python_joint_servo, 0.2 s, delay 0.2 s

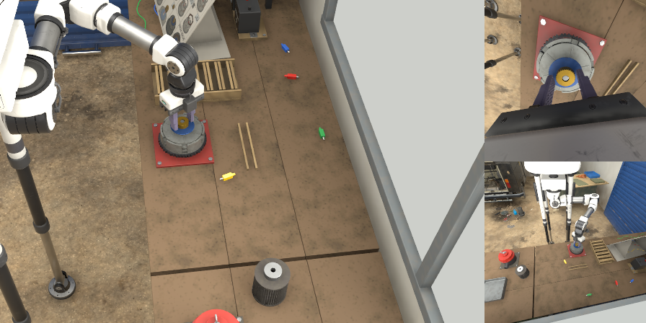R joints -94 92 94 127 91 85 -161, 570 198 899, 0 0 -100, 79 62 0, 43. Torso joints 658. Base. Camera 627 -1051 2274, 6 63 -78, 100 -2 6
arm.servo_j([-1.646, 1.614, 1.639, 2.218, 1.581, 1.488, -2.806])
arm.gripper.move(0.043)
torso.move(0.658)
base.move(0.000, 0.000, 0.000)

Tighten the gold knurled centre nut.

arm.servo_j([-1.643, 1.614, 1.640, 2.212, 1.574, 1.491, -2.944])
arm.gripper.move(0.021)
